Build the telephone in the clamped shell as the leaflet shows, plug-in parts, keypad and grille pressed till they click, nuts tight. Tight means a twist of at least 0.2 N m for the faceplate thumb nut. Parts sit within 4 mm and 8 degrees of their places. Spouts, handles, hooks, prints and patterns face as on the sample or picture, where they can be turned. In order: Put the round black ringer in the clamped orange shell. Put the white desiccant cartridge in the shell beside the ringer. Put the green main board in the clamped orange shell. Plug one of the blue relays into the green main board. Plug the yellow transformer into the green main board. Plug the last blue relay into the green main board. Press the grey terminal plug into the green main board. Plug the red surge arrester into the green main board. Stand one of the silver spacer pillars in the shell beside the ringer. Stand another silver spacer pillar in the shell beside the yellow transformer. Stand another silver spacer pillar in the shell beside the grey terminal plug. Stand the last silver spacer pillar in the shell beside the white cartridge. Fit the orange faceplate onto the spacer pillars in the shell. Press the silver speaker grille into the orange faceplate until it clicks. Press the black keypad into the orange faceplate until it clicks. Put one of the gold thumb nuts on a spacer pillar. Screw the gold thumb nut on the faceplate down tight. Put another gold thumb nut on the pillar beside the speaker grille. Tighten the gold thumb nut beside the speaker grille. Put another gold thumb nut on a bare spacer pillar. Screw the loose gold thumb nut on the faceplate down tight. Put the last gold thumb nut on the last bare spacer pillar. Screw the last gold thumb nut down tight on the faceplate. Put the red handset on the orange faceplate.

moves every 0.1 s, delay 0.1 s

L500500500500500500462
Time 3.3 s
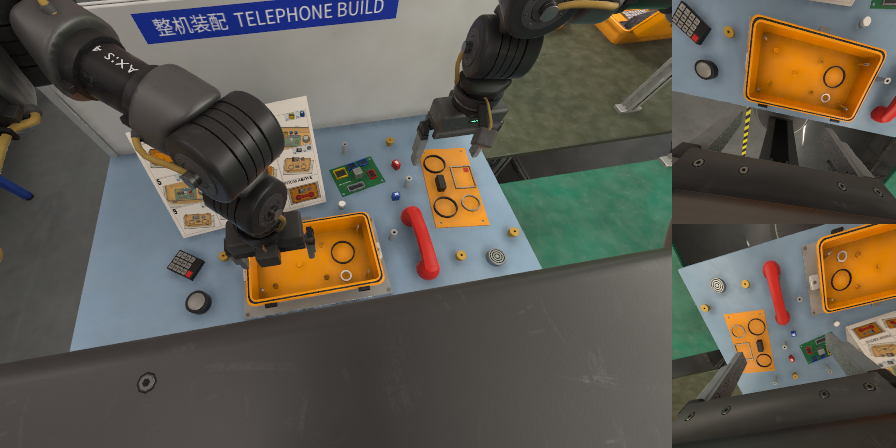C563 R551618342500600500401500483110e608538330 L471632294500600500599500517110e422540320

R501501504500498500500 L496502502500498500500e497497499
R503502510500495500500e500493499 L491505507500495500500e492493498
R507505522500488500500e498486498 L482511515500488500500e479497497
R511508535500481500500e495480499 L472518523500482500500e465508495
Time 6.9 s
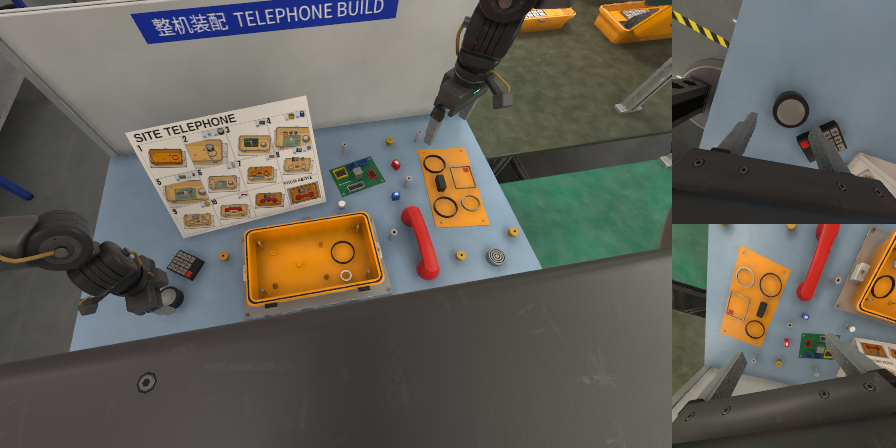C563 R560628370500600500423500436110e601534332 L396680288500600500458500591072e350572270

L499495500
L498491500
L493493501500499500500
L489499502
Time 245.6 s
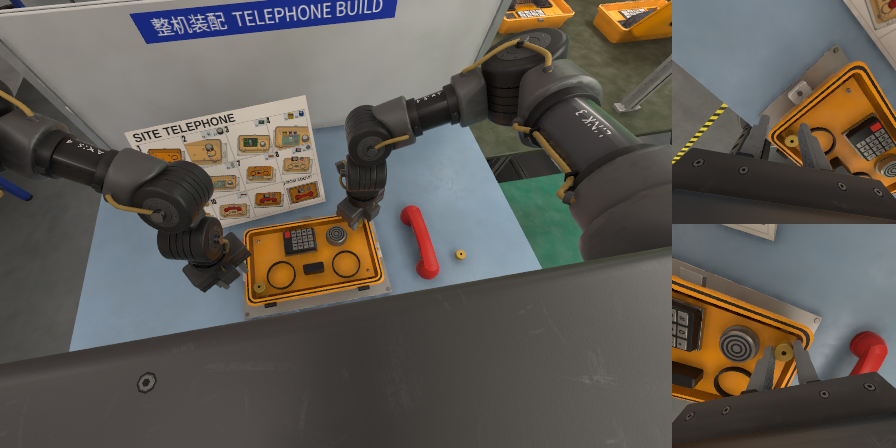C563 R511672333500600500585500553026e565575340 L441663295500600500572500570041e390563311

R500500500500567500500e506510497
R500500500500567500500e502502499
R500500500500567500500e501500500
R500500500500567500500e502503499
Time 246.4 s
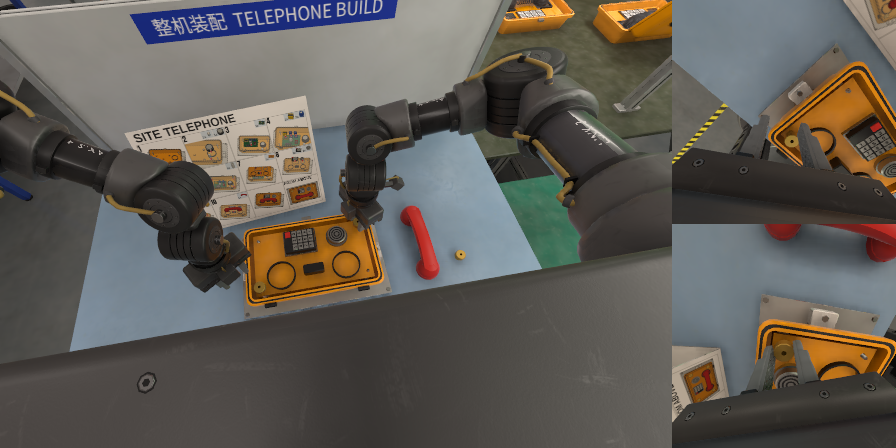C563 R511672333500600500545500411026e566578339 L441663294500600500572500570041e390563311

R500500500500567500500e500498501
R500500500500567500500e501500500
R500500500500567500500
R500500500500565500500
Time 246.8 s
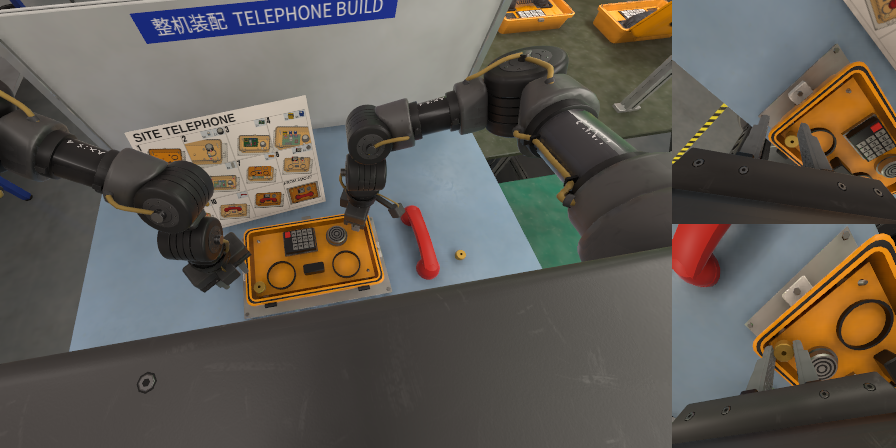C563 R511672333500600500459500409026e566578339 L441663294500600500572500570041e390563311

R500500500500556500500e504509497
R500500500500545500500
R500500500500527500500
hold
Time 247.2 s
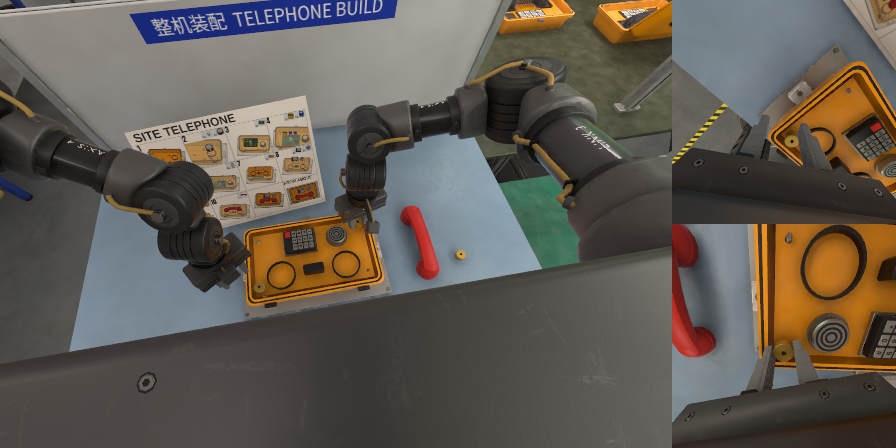C563 R511672333500600500406500467026e567582338 L441663294500600500572500570041e390563311

hold
hold
R500500500500487500510
R500500500500473500508
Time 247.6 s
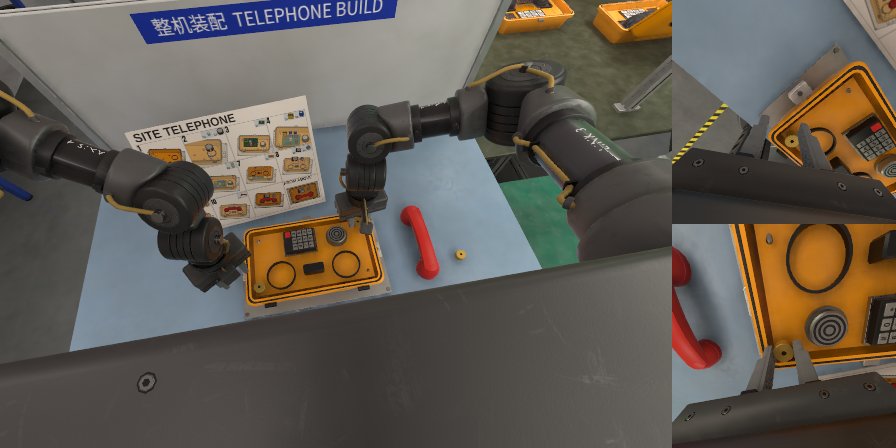C563 R511672333500600500404500471026e567582338 L441663295500600500572500570041e390563311

R500500499500455500500
R500500499500443500500e496488504
R500500500500436500500
R500499501500434500500
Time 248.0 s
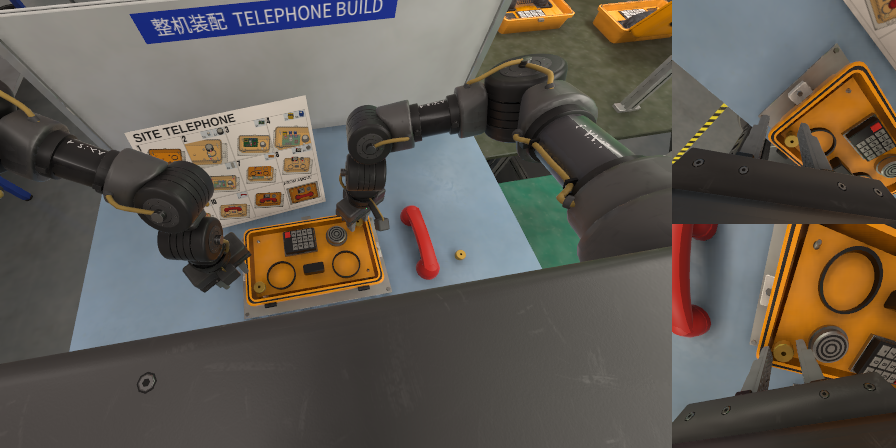C563 R511672333500600500440500420034e566578339 L441663294500600500572500570041e390563311

R500500500500434500500e495487504
R500499500500434500500
R500500499500434500500
R500499500500433501500e494484504
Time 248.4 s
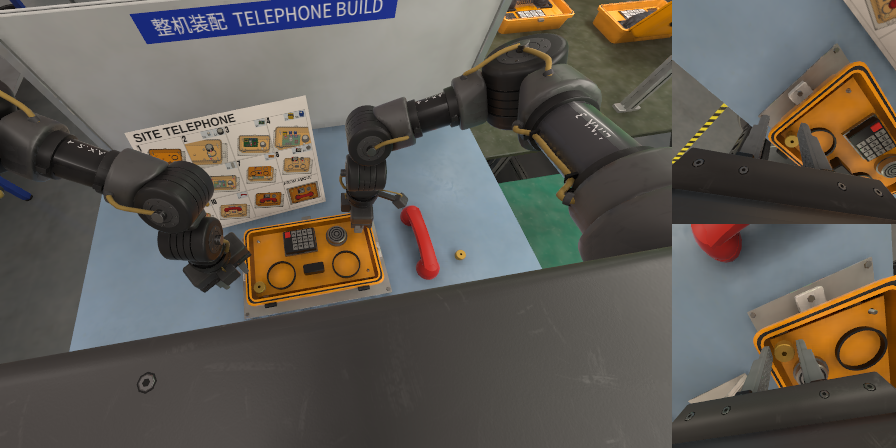C563 R511672333500600500523500403034e563573341 L441663294500600500572500570041e390563311

R500500500500433501500
R500499501500433500500
R500500499500433500500
R500500500500433500500e489486502
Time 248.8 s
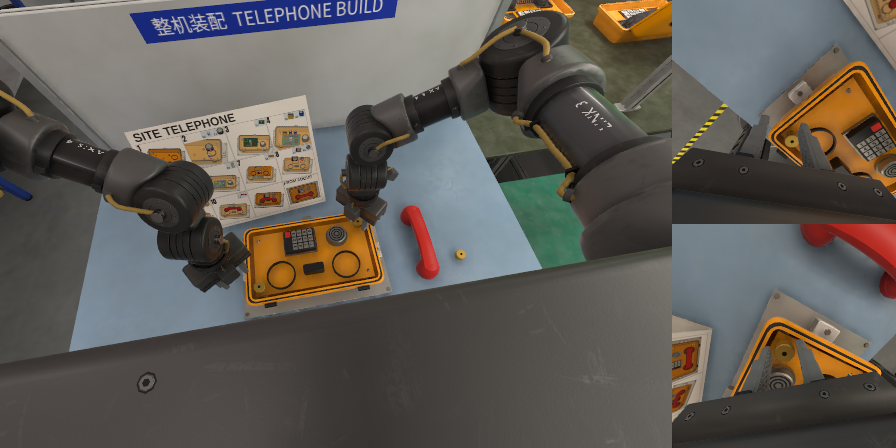C563 R511672333500600500585500447034e561568342 L441663294500600500572500570041e390563311

R500500500500434500500
R500499500501434501500e495491501
R500499500500434501500
R501500500500433500500e502501500
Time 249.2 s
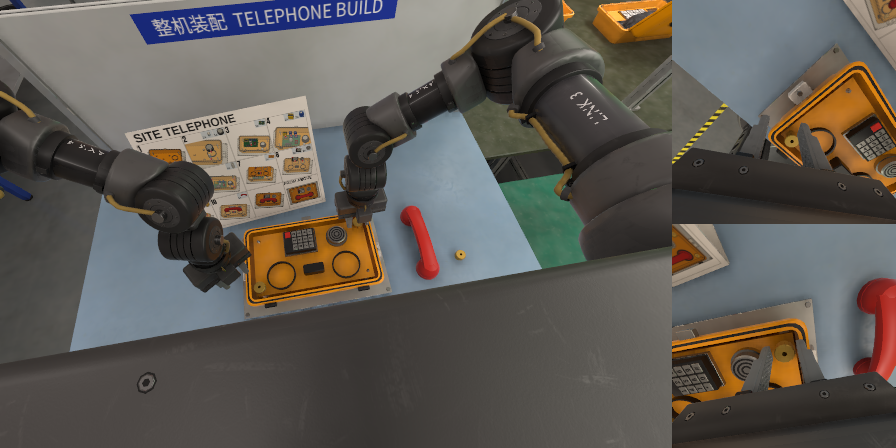C563 R511673333500600500595500532034e558564343 L441663294500600500572500570041e390564311

R500500500500433500500
R500500499500433500500e504503500
R500499500500433501500
R500500500500434500500e503502500
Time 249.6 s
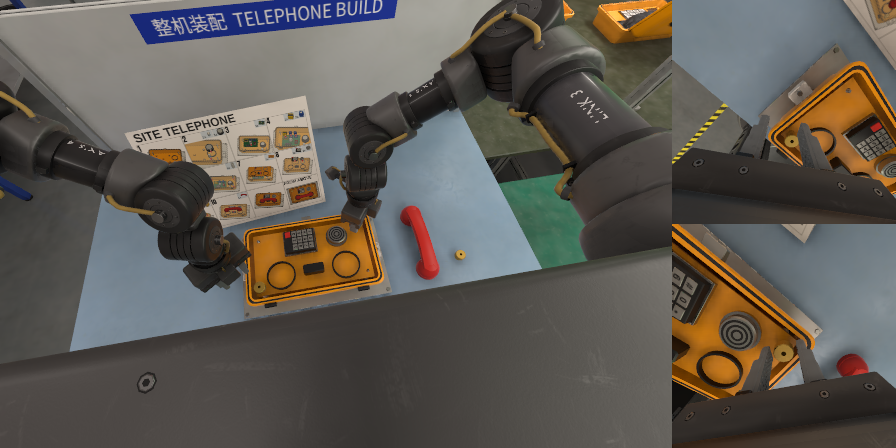C563 R511672333500600500524500597034e558564343 L441663294500600500572500570041e390563311

R500500500501434500500
R500500500500434500500e503502500
R500500500500433500500
R500500500500436500500
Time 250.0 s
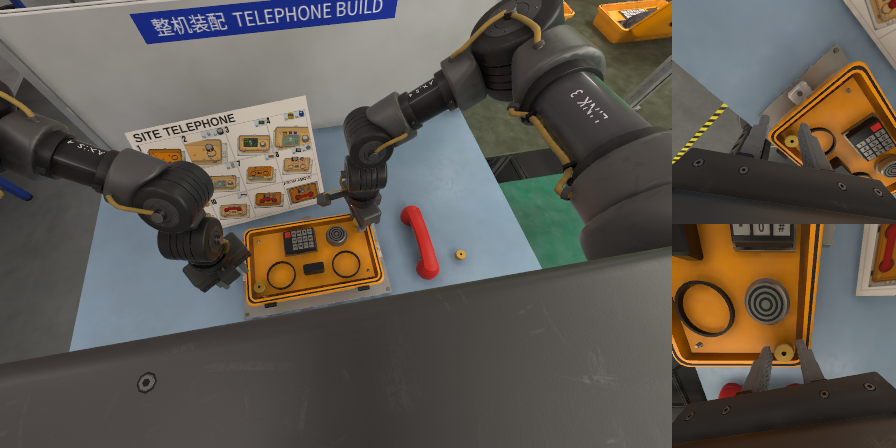C563 R511672333500600500440500580034e558564343 L441663294500600500572500570041e390563311

R500500500500446500500
R500499500500459500500
R500500500500477500500
R500500500500491500500
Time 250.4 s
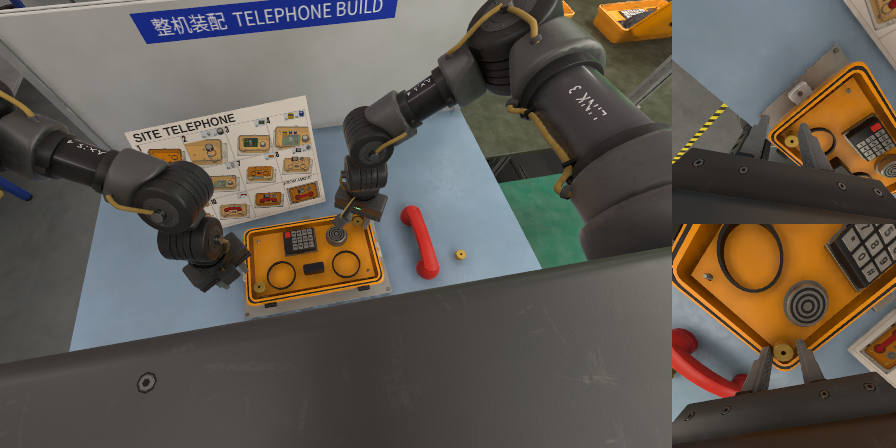C563 R511672333500600500405500530034e555561343 L441663294500600500572500570041e390563311

hold
hold
R500500500500512500487
R500500500500526500500
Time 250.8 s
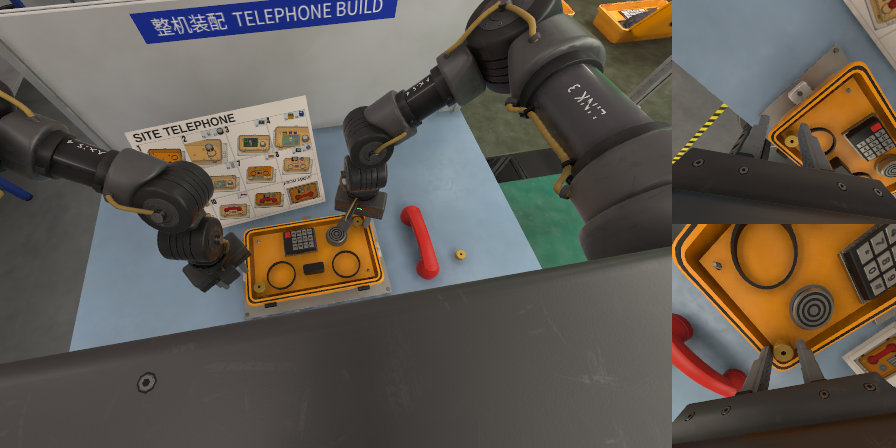C563 R511672333500600500403500523034e555560343 L441663294500600500572500570041e390563311

R501500499500544500500
R501500499500557500500
R499500499500564500500
R499500500500567500500
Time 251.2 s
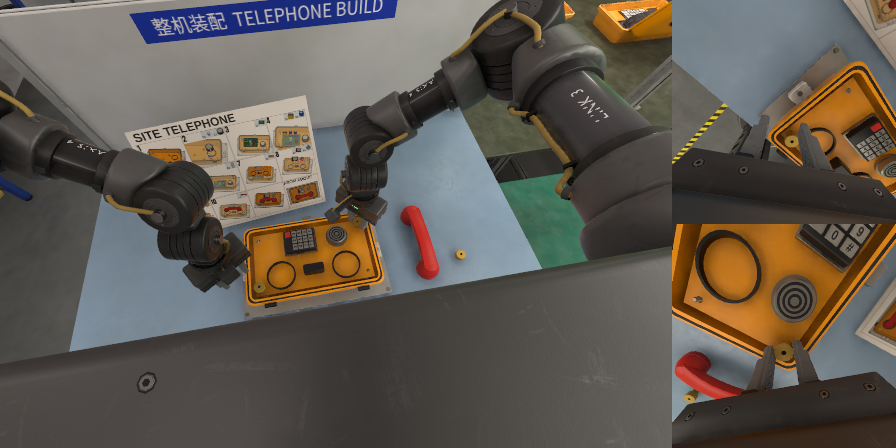C563 R511672332500600500434500575026e559565342 L441663294500600500572500570041e390563311

R499500500500566500500
R499500500500566501500
R499500500500567500500e508513497
R499500500500567500500
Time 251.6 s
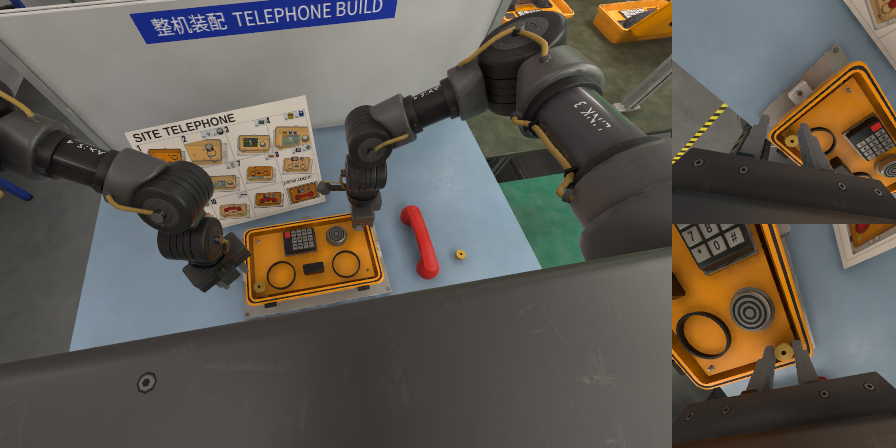C563 R511672333500600500504500600026e562570342 L441663295500600500572500570041e390563311

R499500500500567500500
R499500500500567500500
R499500501500567500500e506512497
R499500501500567500500
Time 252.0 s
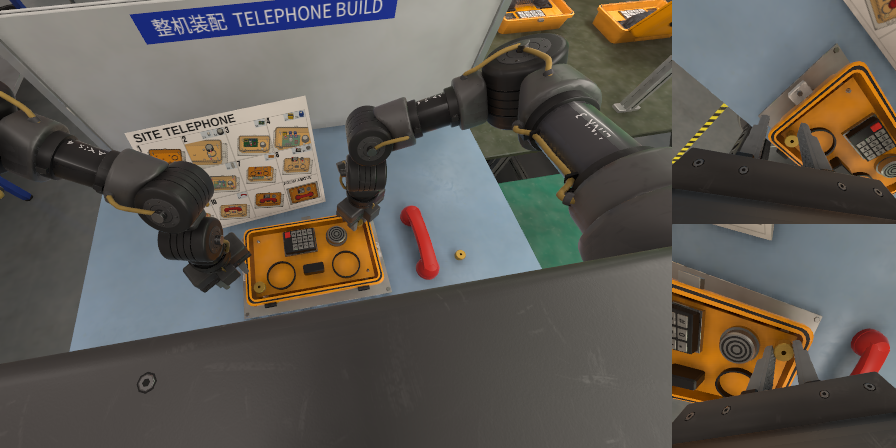C563 R511673332500600500580500559026e565575340 L441663294500600500572500570041e390564311

R499500501500567500500e502506498
R500500501500567500500e500502499
R500500501500566500500
R500500501500567500500e499498501
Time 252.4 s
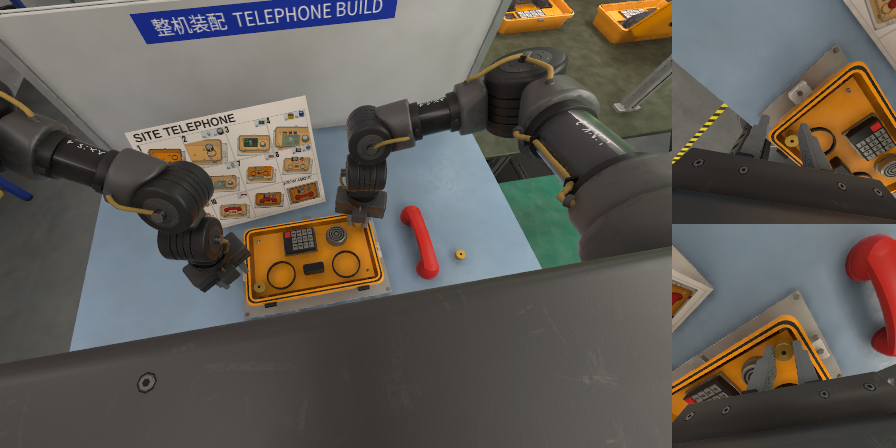C563 R511673333500600500597500475026e566578339 L441663295500600500572500570041e390563311

R500500501500567500500
R500500501500566500500e498497501
R500500501499566500500e499499500
R501500500499567500500
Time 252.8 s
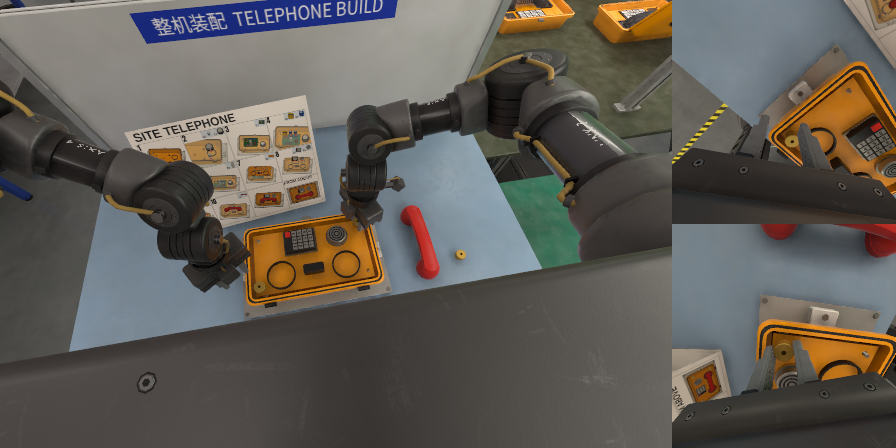C563 R511672333500600500532500405026e566578339 L441663295500600500572500570041e390563311

R501500500499567500500e500499500
R501500500499566500500e499500500
R501500500499566500500e499498501
R500500500499566500500e499500500
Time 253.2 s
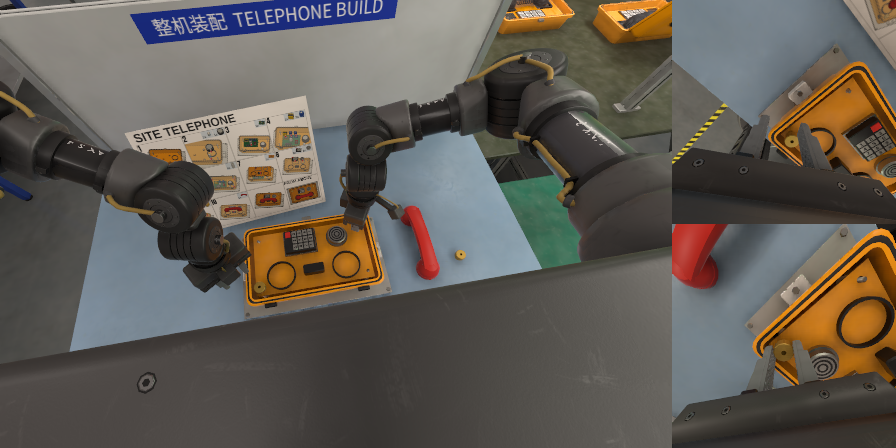C563 R511672333500600500448500415026e566579339 L441663294500600500572500570041e390564311

R500500499499555500500
R500500499499540500500
R500500499500523500500
hold
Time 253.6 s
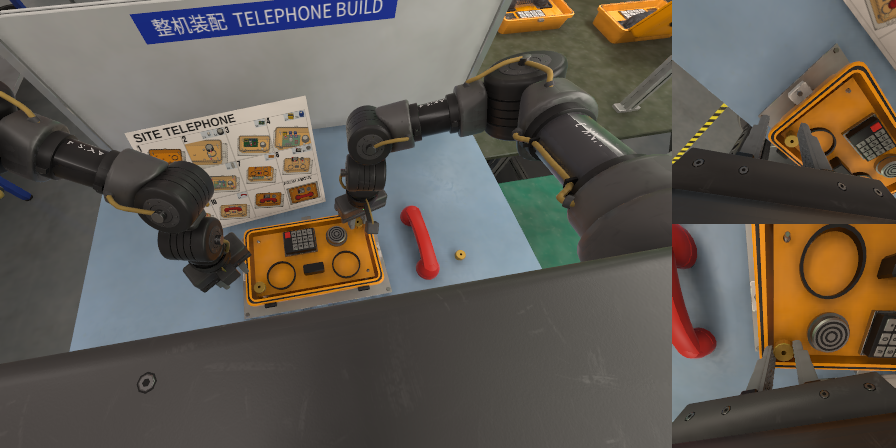C563 R511673333500600500407500462026e566580339 L441663294500600500572500570041e390564311

hold
hold
R500500499500487500510e499495502
R500500499500473500508
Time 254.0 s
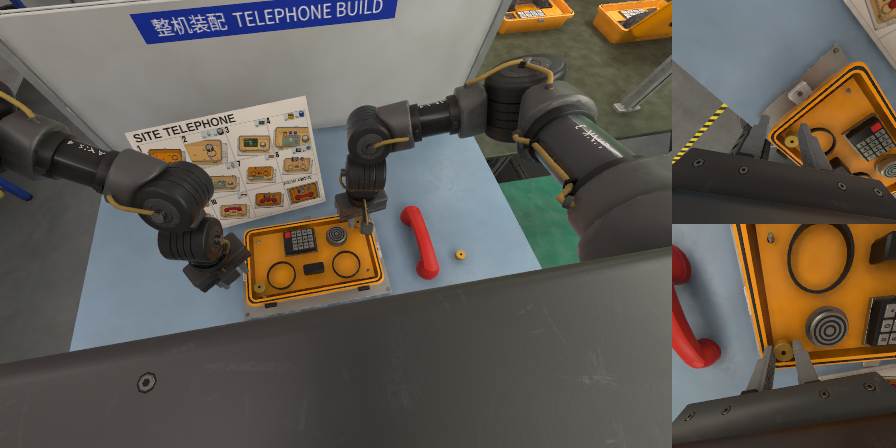C563 R511673333500600500405500469026e566580339 L441663294500600500572500570041e390564311

R500500499500455500500
R500499500500443500500e496487504
R500499500500436500500
R500499501500435500500
